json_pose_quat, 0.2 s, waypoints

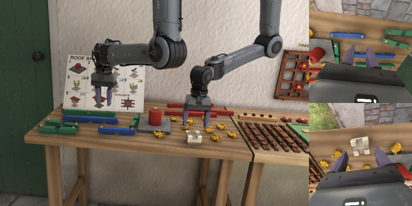R 83 -12 84, 0 0 -100, 49 87 0, 78. L 329 289 141, 0 0 -100, 64 77 0, 35. Base. Camera -670 707 508, 79 -53 -32, -54 -84 7
{"right": {"position": [0.083, -0.012, 0.084], "rotation": [0.000, 0.251, 0.968, -0.002], "gripper": 0.078}, "left": {"position": [0.329, 0.289, 0.141], "rotation": [0.001, -0.340, -0.940, 0.001], "gripper": 0.035}, "base": [0.000, 0.000, 0.000]}

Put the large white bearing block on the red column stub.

{"right": {"position": [0.083, -0.012, 0.078], "rotation": [0.000, 0.251, 0.968, 0.000]}, "left": {"position": [0.328, 0.290, 0.141]}}
